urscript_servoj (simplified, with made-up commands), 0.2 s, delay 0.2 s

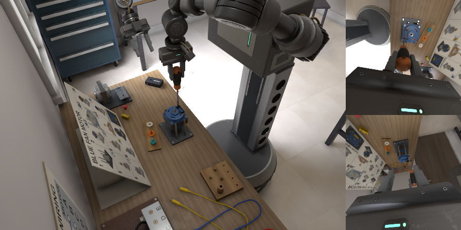R joints 116 58 -110 123 -41 28 -101, 448 -191 277, 0 69 -73, -100 0 0, 51. L joints 125 3 -105 110 -65 29 97, 422 16 272, 0 0 -100, 98 -20 0, 32. Torso joints 700. Base. Camera 819 681 895, -33 -59 -74, -85 53 -5
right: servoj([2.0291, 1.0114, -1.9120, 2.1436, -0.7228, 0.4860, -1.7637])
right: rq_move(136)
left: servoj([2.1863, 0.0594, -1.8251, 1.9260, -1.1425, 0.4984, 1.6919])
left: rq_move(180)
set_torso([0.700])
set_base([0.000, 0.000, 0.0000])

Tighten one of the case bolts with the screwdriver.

left: servoj([2.1673, 0.0589, -1.8134, 1.9245, -1.1594, 0.4861, 1.9197])
left: rq_move(255)
